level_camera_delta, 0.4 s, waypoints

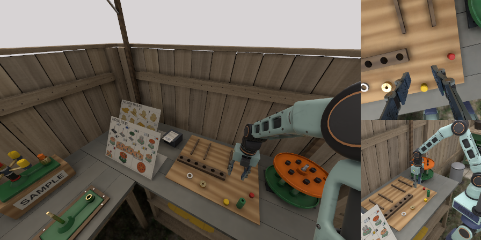R 292 585 355, 0 100 0, 91 0 -42, 52. Base. Camera 727, 0 57 82, 100 0 0

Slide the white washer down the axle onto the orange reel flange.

R364547537501500501500 B500500500
